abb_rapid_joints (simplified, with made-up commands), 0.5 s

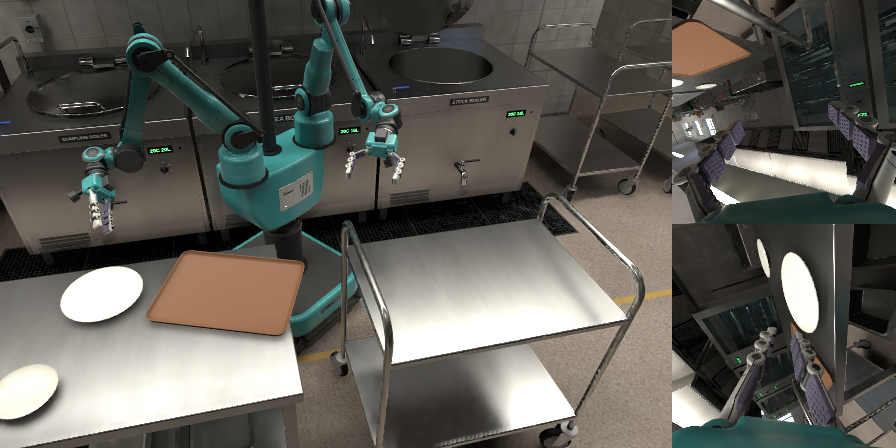R joints 123 40 159 72 94 28, 6 -669 861, 84 -46 -30, 0 55 -83, 24. L joints -14 19 139 71 53 99, 554 -149 994, 40 -88 -26, 91 41 4, 116. Torso joints 27. Camera 1221 -1054 1699, -52 60 -61, 75 66 0
T_ROB_R: MoveAbsJ [122.6,39.9,159.1,72.3,93.8,27.7], v10, fine, tool0;
T_ROB_R: g_MoveTo 23.5;
T_ROB_L: MoveAbsJ [-13.6,19.2,138.6,71.0,53.3,99.4], v10, fine, tool0;
T_ROB_L: g_MoveTo 116.0;
Set_torso [26.6];

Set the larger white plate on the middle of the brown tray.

T_ROB_R: MoveAbsJ [120.6,48.4,158.6,66.8,94.7,5.5], v150, fine, tool0;
